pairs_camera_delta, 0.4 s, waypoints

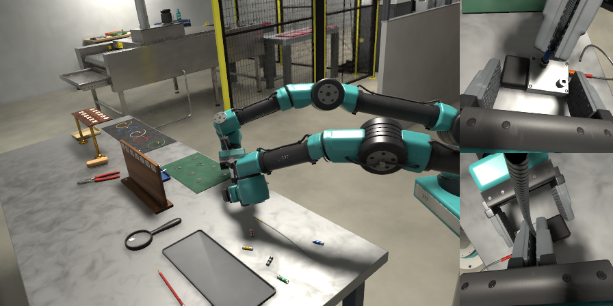R 18 86 1239, 10 85 -52, -99 12 1, 5. L 26 136 1230, -24 13 96, 94 -23 26, 84. Camera 673, -11 -90 -42

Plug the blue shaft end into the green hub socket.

R: position x=+0 y=+4 z=+1 rotation rx=+1.0 ry=+0.4 rz=-1.2 grip=-5 | L: position x=+0 y=+2 z=+1 rotation rx=-0.1 ry=+0.1 rz=-0.1 grip=-10
